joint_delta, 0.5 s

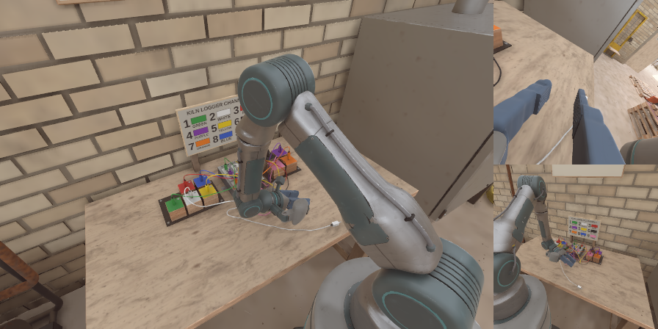R joints -12 49 124 -66 66 -22, 410 -134 116, -14 -88 -45, -97 4 22, 42. Torso joints 283. Base. Camera 45 324 760, 66 -40 -64, -54 -84 -3

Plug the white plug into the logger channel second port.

R598586594329504750500 B500500500
